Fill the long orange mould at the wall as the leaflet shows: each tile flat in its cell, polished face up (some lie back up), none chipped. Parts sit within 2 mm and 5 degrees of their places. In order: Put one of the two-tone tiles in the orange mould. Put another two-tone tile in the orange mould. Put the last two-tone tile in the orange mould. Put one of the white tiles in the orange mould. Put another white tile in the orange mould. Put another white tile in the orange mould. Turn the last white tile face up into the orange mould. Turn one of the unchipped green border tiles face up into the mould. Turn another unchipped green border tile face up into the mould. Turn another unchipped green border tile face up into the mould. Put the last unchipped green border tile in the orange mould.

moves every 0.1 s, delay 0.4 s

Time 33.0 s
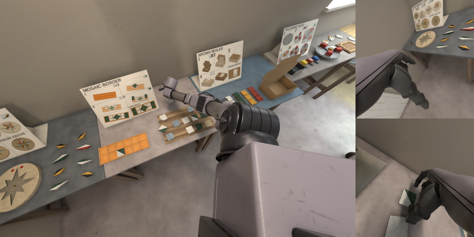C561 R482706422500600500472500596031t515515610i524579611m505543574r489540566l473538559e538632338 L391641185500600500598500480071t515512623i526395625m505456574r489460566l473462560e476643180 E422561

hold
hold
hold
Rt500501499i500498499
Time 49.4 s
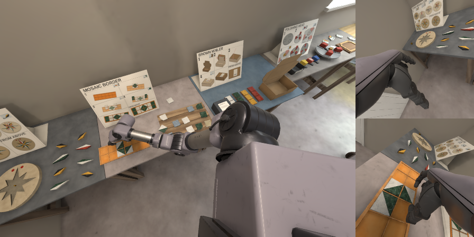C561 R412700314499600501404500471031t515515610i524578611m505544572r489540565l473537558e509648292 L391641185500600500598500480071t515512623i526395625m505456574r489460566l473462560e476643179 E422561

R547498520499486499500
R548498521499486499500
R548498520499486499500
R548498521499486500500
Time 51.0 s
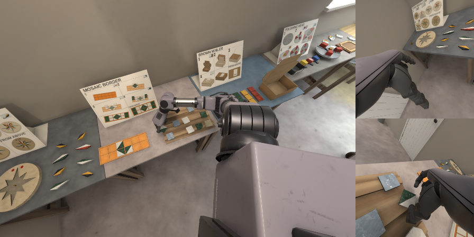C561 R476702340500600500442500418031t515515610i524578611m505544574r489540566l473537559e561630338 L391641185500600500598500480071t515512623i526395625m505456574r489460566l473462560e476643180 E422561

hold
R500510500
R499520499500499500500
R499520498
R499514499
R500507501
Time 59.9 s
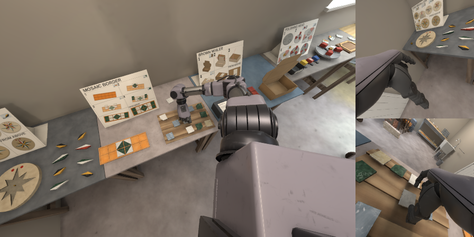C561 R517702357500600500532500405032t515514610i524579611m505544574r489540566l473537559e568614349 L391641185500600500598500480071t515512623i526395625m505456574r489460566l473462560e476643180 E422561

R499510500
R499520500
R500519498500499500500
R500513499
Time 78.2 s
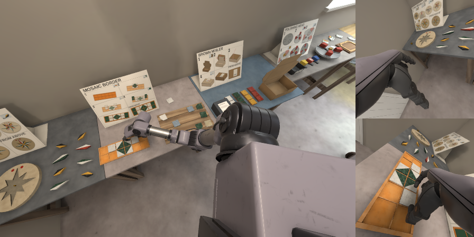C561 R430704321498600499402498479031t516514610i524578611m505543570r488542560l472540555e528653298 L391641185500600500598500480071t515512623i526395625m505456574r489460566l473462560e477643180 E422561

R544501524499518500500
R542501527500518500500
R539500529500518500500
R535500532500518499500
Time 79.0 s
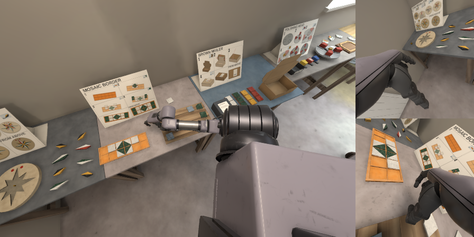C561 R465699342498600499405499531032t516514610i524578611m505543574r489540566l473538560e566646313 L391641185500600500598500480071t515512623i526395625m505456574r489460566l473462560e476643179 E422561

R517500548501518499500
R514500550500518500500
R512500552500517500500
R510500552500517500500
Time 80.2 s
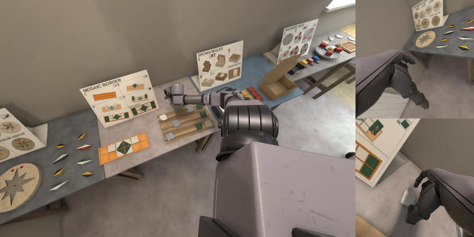C561 R487701403499600499455500589032t516514610i524578611m505543574r489540566l473538560e567625340 L391641185500600500598500480071t515512623i526395625m505456574r489460566l473462560e476643179 E422561

hold
hold
hold
R499510500500501500500
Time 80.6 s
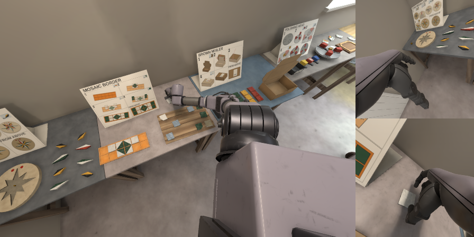C561 R488705405500600500457500590032t516514610i524578611m505543574r489540566l473538560e562630338 L391641185500600500598500480071t515512623i526395625m505456574r489460566l473462560e476643180 E422561

R499520500
R498521499
R499514500
R500506501
hold
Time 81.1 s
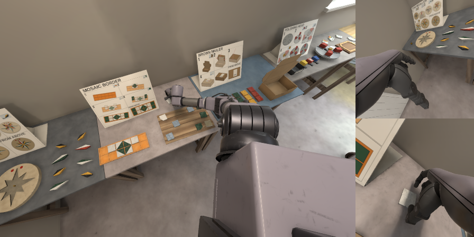C561 R488708405500600500458500591032t516514610i524578611m505543574r489540566l473538560e561631336 L391641185500600500598500480071t515512623i526395625m505456574r489460566l473462560e476643179 E422561

R500500499
hold
hold
hold
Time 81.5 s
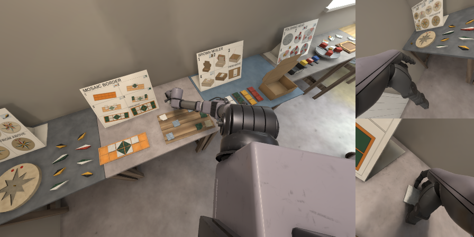C561 R487714405500600500457500590032t516514610i524578611m505543574r489540566l473538560e556635333 L391641185500600500598500480071t515512623i526395625m505456574r489460566l473462560e476643180 E422561

Rt500504498i500497498
Rt500505498i500495498
Rt500505499
Rt500504500i500495500
Rt500505499i500497499l500500499
Rt501506499i500497499m500500498r500500498l500500498
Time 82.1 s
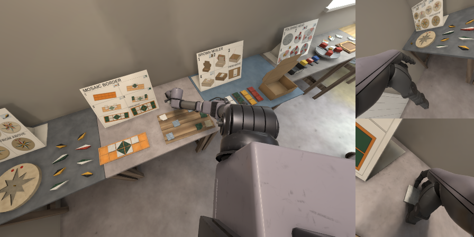C561 R487714405500600500458500591029t516516609i524577610m505543574r489540566l473538560e556635333 L391641185500600500598500480071t515512623i526395625m505456574r489460566l473462560e476643180 E422561

R500494500i500496499m500500497r500500497l500500497
R500481500t501506499m500500497
R499468498500499500500t501506499i500494498m500500497r500500497l500500498
R497458491500497500500t500507499i499493498m500500497r500500497l500500498
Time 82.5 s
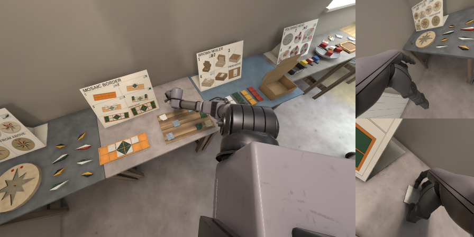C561 R487713405500600500457500591026t515518608i523574610m505543574r489540566l473538559e556635333 L391641185500600500598500480071t515512623i526395625m505456574r489460566l473462560e476643180 E422561

R493465477500492500500
R488481462500487500500t501509498i500492497m500500497r500501498l500501498
R485495451499484500500
R484500448499482500500t501510498i499490497m500500497r500501498l500501498
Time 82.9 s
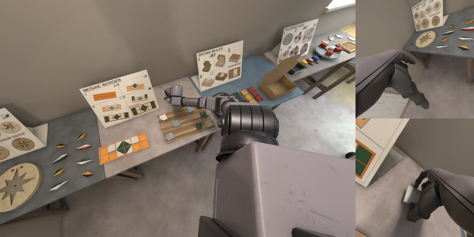C561 R487703404500600501457499590025t515519609i523575610m505543570r489540562l473538556e561631337 L391641185500600500598500480071t515512623i526395625m505456574r489460566l473462560e476643179 E422561

R484501450499482500500
R483501450499482500500t501511497i499489496m500501497r500501498l500501498
R483501450499483500500
R481501451500482500500
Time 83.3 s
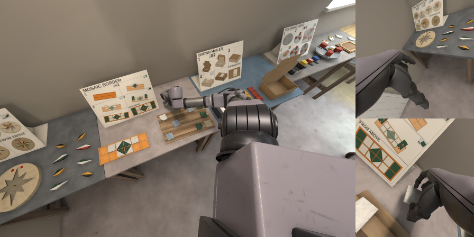C561 R482696387500600501440499580025t515519609i523575610m505544567r488541560l473539554e570624340 L391641185500600500598500480071t515512623i526395625m505456574r489460566l473462560e476643180 E422561

R479501453500482500500t502512497m500501499r500501498l500501499
R476501453499482500500
R475501454499481500500
R474501457499482500500
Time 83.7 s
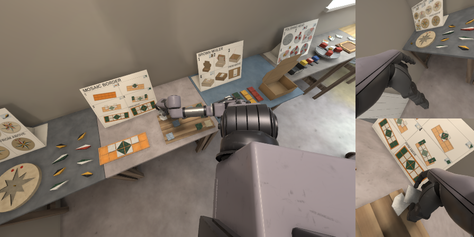C561 R475696365500600501421500561025t514519609i523575610m505544564r488542558l472540552e572632331 L391641185500600500598500480071t515512623i526395625m505456574r489460566l473462560e476643180 E422561

R472501458499482500500
R470501461500482500500
R468501462500481500500
R467501462500482500500
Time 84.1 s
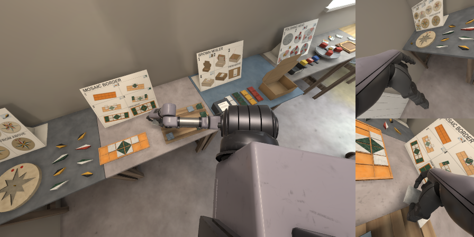C561 R464697345500600501407500537026t515519609i523575610m505545563r488543556l472541551e567643318 L391641185500600500598500480071t515512623i526395625m505456574r489460566l473462560e476643180 E422561

R467501463499482500500
R467500463499482500500
R469505466500483501500
R473514470500485501500
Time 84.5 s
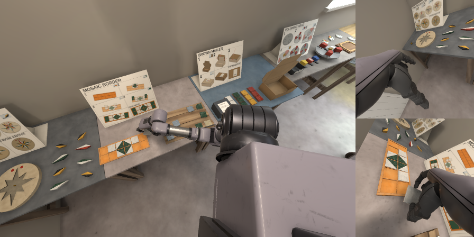C561 R451698327500600501401500510026t515519609i523575610m505545563r488543556l472541551e554652303 L391641185500600500598500480071t515512623i526395625m505456574r489460566l473462560e476643180 E422561

R481522479500489500500
R491524491
R498519498500499500500
R501509500
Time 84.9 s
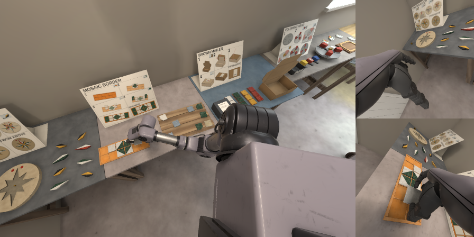C561 R437700312499600500401500484026t515519609i523575610m505545563r488543556l472541551e538655291 L391641185500600500598500480071t515512623i526395625m505456574r489460566l473462560e477643180 E422561

hold
R500500500
hold
hold
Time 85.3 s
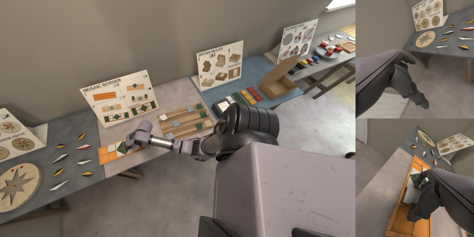C561 R434709308500600500403500477026t515519609i523575610m505545563r488543556l472541551e531655287 L391641185500600500598500480071t515512623i526395625m505456574r489460566l473462560e476643180 E422561

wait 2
R500505500500501500500
R501509500
R501510499499501500500t503512497
R500507500
R499504500
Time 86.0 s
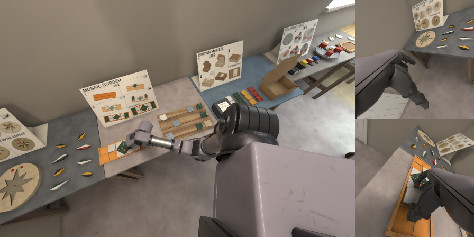C561 R434709308500600500403500477026t515519609i523575610m505545563r488543556l472541551e531655287 L391641185500600500598500480071t515512623i526395625m505456574r489460566l473462560e476643180 E422561

hold
hold
Rt501509498i499492498
R501500500t501503499i500497499
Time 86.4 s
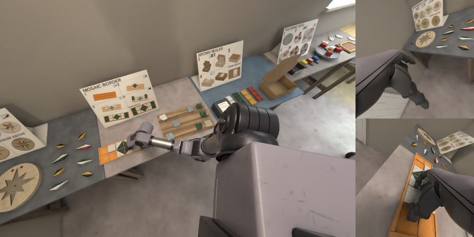C561 R434712308500600499402500479026t515519609i523575610m505545563r488543556l472541551e531655287 L391641185500600500598500480071t515512623i526395625m505456574r489460566l473462560e476643180 E422561

Rt500499500i500501500
R500499500
R500498500t500498500i500501500
R500495500t500497500i500503501m500499503r500499502l500499502
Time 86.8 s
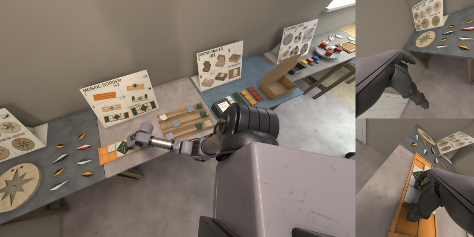C561 R433712308500600499402499479026t516519609i523574610m505545563r488543556l472541551e531655287 L391641185500600500598500480071t515512623i526395625m505456574r489460566l473462560e476643180 E422561

R500487500t500496501m500498506r500499505l500499504
R500477500i500503501m500498508r500499505l500499504
R500466500m500499507r500499505l500499504
R500458500m500500505r500499505l500499504
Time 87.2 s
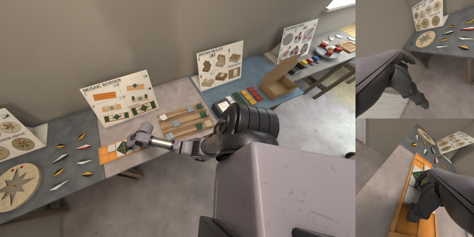C561 R434712308500600499402500479027t515518609i523575610m505545563r488543556l472541551e531655287 L391641185500600500598500480071t515512623i526395625m505456574r489460566l473462560e476643180 E422561

R500455501r500499504l500499503
R500456501r500499503l500499503
R500465500
R499475500m500500501
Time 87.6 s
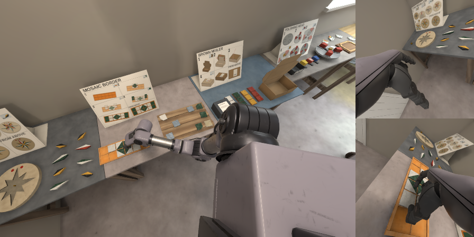C561 R434702308500600500402500479031t515514610i524578611m505543571r488541561l473539555e532655287 L391641185500600500598500480071t515512623i526395625m505456574r489460566l473462560e476643180 E422561

R499487500
R500496500
hold
hold
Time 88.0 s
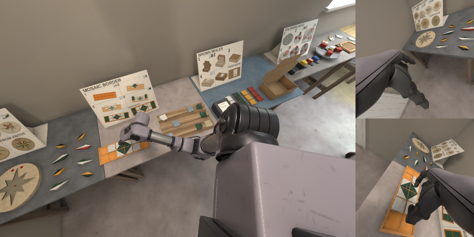C561 R434684308499600500402499479032t515514610i524579611m505543574r489540565l473538559e530655288 L391641185500600500598500480071t515512623i526395625m505456574r489460566l473462560e476643180 E422561

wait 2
R500498500 L500498500
R500491500e500491500 L500491500e500491500
R500483500e500482500 L500483500e500482500
R499479500e500478500 L500479500e501479500
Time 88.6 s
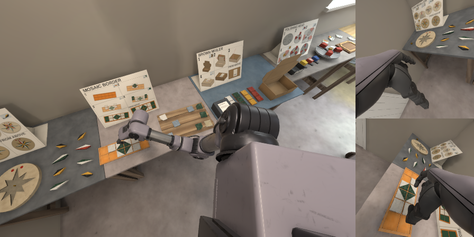C561 R434681308500600500402500479032t515514610i524579611m505543574r489540566l473538560e529654289 L391641185500600500598500480071t515512623i526395625m505456574r489460566l473462560e476643180 E422561

R500481500e501479500 L500481500e501480500
R500487500e501485500 L500487500e501485500
R500495500 L500495500
hold
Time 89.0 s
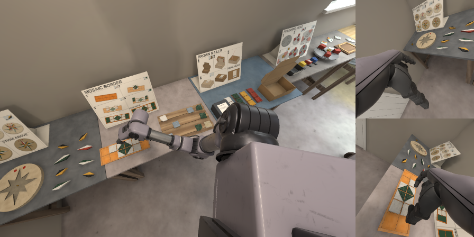C561 R434680308500600500402500479032t515514610i524579611m505543574r489540566l473538560e529656289 L391641185500600500598500480071t515512623i526395625m505456574r489460566l473462560e476644180 E422561

hold
hold
hold
B500500499
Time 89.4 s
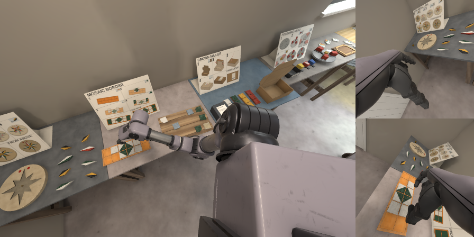C561 R434681308500600499402500479032t515514610i524579611m505543574r489540566l473538560e529654289 L391642185500600500598500480071t515512623i526395625m505456574r489460566l473462560e477643180 E422561

B501501493
B503503484
B506505473
B508507462
B509508453
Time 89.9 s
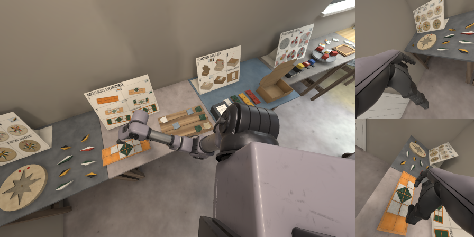C561 R434681308500600499402500479032t515514610i524579611m505543574r489540566l473538560e529654289 L391641185500600500598500480071t515512623i526395625m505456574r489460566l473462560e477643180 E422561

B510509446
B512510439
B514512431
B514512428
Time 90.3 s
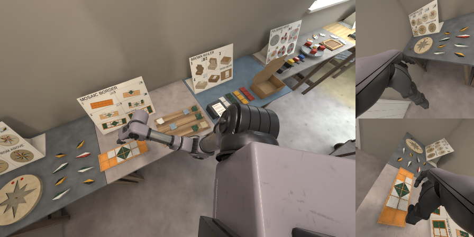C561 R434681308500600499402500479032t515514610i524579611m505543574r489540566l473538560e529654289 L391641185500600500598500480071t515512623i526395625m505456574r489460566l473462560e477643180 E422561

B515513424
B516513423
B516513421
B515513421
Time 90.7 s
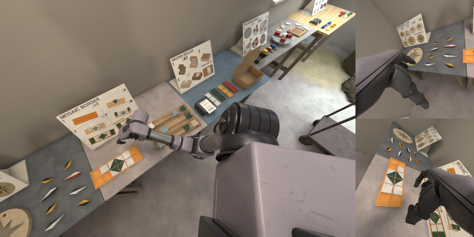C561 R434681308500600499402500479032t515514610i524579611m505543574r489540566l473538560e529654289 L391641185500600500598500480071t515512623i526395625m505456574r489460566l473462560e476643180 E422561

B515512425
B514512428
B513511433
B512510439
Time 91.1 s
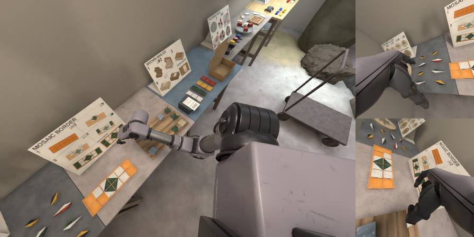C561 R434681308500600499402499479032t515514610i524579611m505543574r489540566l473538560e529654289 L391641185500600500598500480071t515512623i526395625m505456574r489460566l473462560e476643180 E422561

B511509446
B509508454
B507507464
B505505474
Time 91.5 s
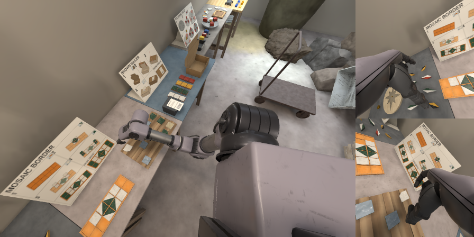C561 R434681308500600499402499479032t515514610i524579611m505543574r489540566l473538560e529654289 L391641185500600500598500480071t515512623i526395625m505456574r489460566l473462560e476643180 E422561

B503503484
B501501494
hold
hold
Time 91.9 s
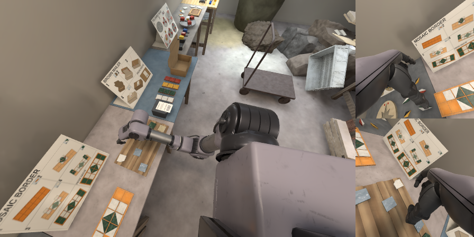C561 R434681308500600499402499479032t515514610i524579611m505543574r489540566l473538560e529654289 L391641185500600500598500480071t515512623i526395625m505456574r489460566l473462560e476643180 E422561

hold
hold
E508501
E528502
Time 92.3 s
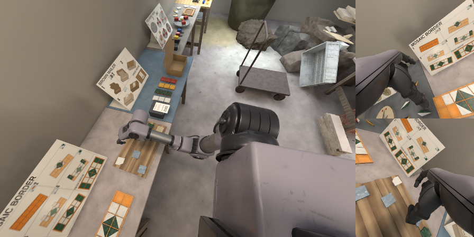C561 R434681308500600499402500479032t515514610i524579611m505543574r489540566l473538560e529654289 L391641185500600500598500480071t515512623i526395625m505456574r489460566l473462560e476643180 E422561

E558505
E591508
E619511
E639513
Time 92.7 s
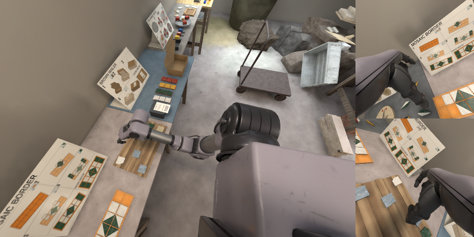C561 R435681309500600499402500480032t515514610i524579611m505543574r489540566l473538560e530654289 L390641187500600500598500478071t515512623i526395625m505456574r489460566l473462560e476643180 E423561

E650514
E653514
E642513
E622511
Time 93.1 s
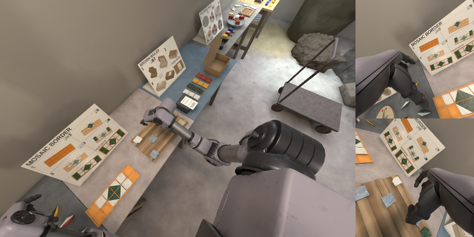C564 R471680330500600500402500520032t515514610i524579611m505543574r489540566l473538560e551654274 L382641235500600500581500442071t515512623i526395625m505456574r489460566l473462560e458642195 E445563

E594508
E560505
hold
hold
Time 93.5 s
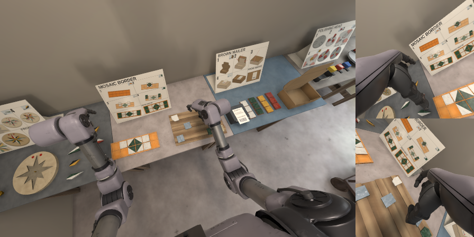C567 R537679330499600500434500575032t515514610i524579611m505543574r489540566l473538560e567653237 L409639307500600500530500405071t515512623i526395625m505456574r489460566l473462560e446641230 E482567

hold
hold
hold
hold
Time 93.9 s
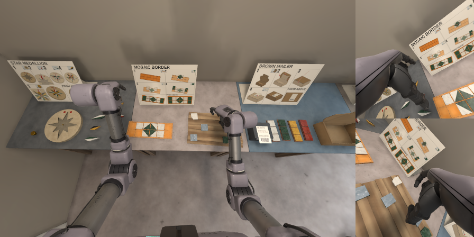C568 R562679318499600500456500590032t515514610i524579611m505543574r489540566l473538560e567652220 L432639330500600500504500400071t515512623i526395625m505456574r489460566l473462560e448641245 E498568

R508505495500504500500 Lt500499500i500501500
R518510489500509500500 Lt500496501i500504501
R527516482500513500500 Lt500493501i499507501
R532519480500516500500 Lt500491501i499509501
R534520479500517500500 Lt500489500i499510500
R535520478500517499500 Lt500489498i499510497
